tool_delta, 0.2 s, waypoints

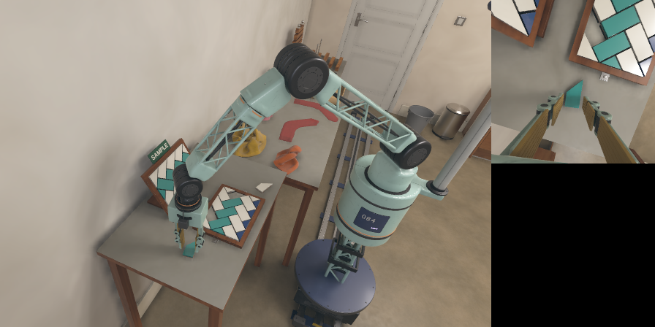R -115 1031 710, 0 100 0, 98 0 -20, 52. Base. Camera 1084, 6 65 76, 100 -10 0

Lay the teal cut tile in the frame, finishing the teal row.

R500500511500500500500 B500500500
